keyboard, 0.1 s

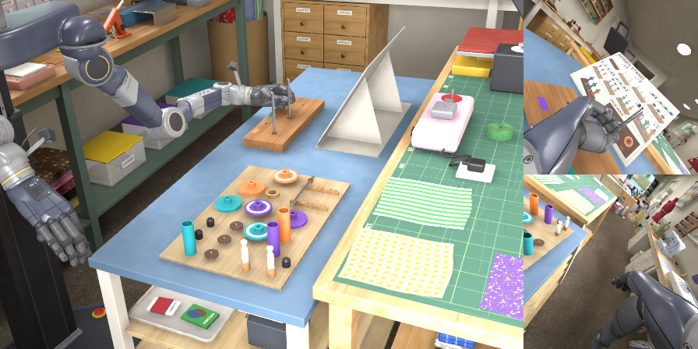R -402 635 919, 0 100 0, 85 0 -53, 96, tips 15 -12 123, 21 106 124, 4 106 125, -13 107 122, -28 104 102. L 47 714 1779, 57 4 -82, -82 4 -57, 3, tips 15 -38 124, 24 -56 125, 6 -56 126, -10 -43 56, -22 -42 51. Base. Camera 808, -2 48 88, 100 5 0

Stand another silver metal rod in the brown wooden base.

L> thumb 1 1 0 index 0 -3 0 middle 0 -3 0
